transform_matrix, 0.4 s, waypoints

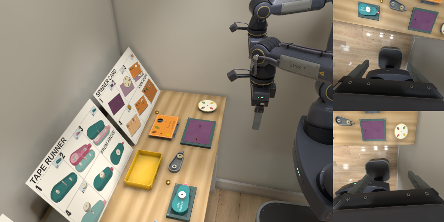R 368 -248 331, 0 0 -100, 0 -100 0, 110. L 368 66 326, 0 0 -100, 0 -100 0, 110. Base. Camera 484 837 955, 17 -75 -63, -98 -18 -5
right matrix: 1.000 -0.002 0.003 0.368 -0.002 -1.000 0.002 -0.248 0.003 -0.002 -1.000 0.331; gripper: 0.110
left matrix: 1.000 0.000 0.002 0.368 0.000 -1.000 0.002 0.066 0.002 -0.002 -1.000 0.326; gripper: 0.110
base: 0.000 0.000 0.000

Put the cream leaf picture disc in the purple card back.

right matrix: 1.000 -0.002 0.000 0.371 -0.002 -1.000 0.000 -0.246 0.000 0.000 -1.000 0.330
left matrix: 1.000 0.000 -0.001 0.371 0.000 -1.000 0.000 0.067 -0.001 0.000 -1.000 0.324
base: 0.078 0.030 -0.032
